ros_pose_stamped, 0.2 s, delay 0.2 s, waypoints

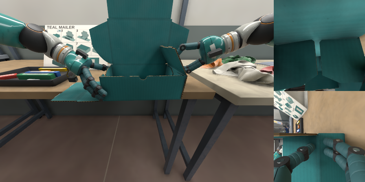R 564 -151 888, 32 84 -44, 4 -48 -88, 17, tips 0 -18 146, 12 16 147, -12 16 147. L 507 96 834, 7 -81 -58, 99 0 13, 126, tips 0 92 135, 12 -89 136, -12 -90 136. Base. Head 0 28. Camera 190 0 962, 88 0 -47, 0 -100 0
right_pose: {position: {x: 0.5643, y: -0.1511, z: 0.8881}, orientation: {x: -0.847, y: 0.068, z: -0.148, w: 0.507}}
right_gripper: {position: 0.0168}
right_thumb: {thumb_x: 0.0000, thumb_y: -0.0179, thumb_z: 0.1455}
right_index: {index_x: 0.0115, index_y: 0.0157, index_z: 0.1467}
right_middle: {middle_x: -0.0115, middle_y: 0.0163, middle_z: 0.1471}
left_pose: {position: {x: 0.5067, y: 0.0964, z: 0.8338}, orientation: {x: 0.650, y: 0.607, z: -0.280, w: 0.360}}
left_gripper: {position: 0.1261}
left_thumb: {thumb_x: 0.0000, thumb_y: 0.0915, thumb_z: 0.1351}
left_index: {index_x: 0.0115, index_y: -0.0894, index_z: 0.1361}
left_middle: {middle_x: -0.0115, middle_y: -0.0905, middle_z: 0.1361}
base: {forward: 0.0000, left: 0.0000, turn_left: 0.000}
head: {pan: 0.000, tilt: 0.490}

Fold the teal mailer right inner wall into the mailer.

right_pose: {position: {x: 0.5628, y: -0.1395, z: 0.8843}, orientation: {x: -0.897, y: 0.054, z: -0.183, w: 0.398}}
right_gripper: {position: 0.0210}
right_thumb: {thumb_x: 0.0000, thumb_y: -0.0198, thumb_z: 0.1456}
right_index: {index_x: 0.0115, index_y: 0.0187, index_z: 0.1467}
right_middle: {middle_x: -0.0115, middle_y: 0.0180, middle_z: 0.1463}
left_pose: {position: {x: 0.5067, y: 0.0954, z: 0.8333}, orientation: {x: 0.651, y: 0.608, z: -0.282, w: 0.357}}
left_gripper: {position: 0.1258}
left_thumb: {thumb_x: 0.0000, thumb_y: 0.0895, thumb_z: 0.1365}
left_index: {index_x: 0.0115, index_y: -0.0890, index_z: 0.1365}
left_middle: {middle_x: -0.0115, middle_y: -0.0913, middle_z: 0.1355}
base: {forward: -0.0001, left: 0.0001, turn_left: 0.001}
